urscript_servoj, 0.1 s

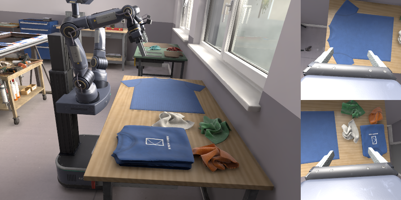R joints 8 -2 18 78 -32 83 3, 439 -326 1184, 42 -16 -89, -2 -99 17, 110. L joints -37 -1 -10 82 -29 83 22, 433 207 1184, 45 1 -89, 1 -100 0, 110. Torso joints 422. Base. Camera 475 -1457 1421, 1 91 -41, 100 1 7
servoj([0.1337, -0.0382, 0.3191, 1.3529, -0.5519, 1.4485, 0.0539]) # right
rq_move(0) # right
servoj([-0.6417, -0.0141, -0.1700, 1.4254, -0.5134, 1.4450, 0.3920]) # left
rq_move(0) # left
set_torso([0.422])
set_base([0.000, 0.000, 0.0000])

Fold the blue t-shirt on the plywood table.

servoj([0.1321, -0.0457, 0.3192, 1.3909, -0.5411, 1.4435, 0.0710]) # right
rq_move(7) # right
servoj([-0.6390, -0.0491, -0.1694, 1.4804, -0.5103, 1.4418, 0.3998]) # left
rq_move(7) # left
